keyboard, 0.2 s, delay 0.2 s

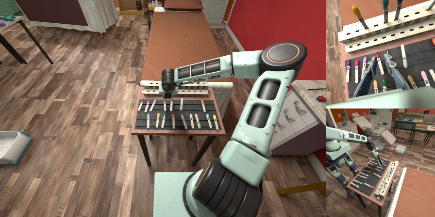R 27 619 570, 0 88 47, 100 0 -1, 27. Base. Camera 713, 0 80 61, 100 0 0

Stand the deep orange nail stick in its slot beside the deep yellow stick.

> d8 f5 s27 k9
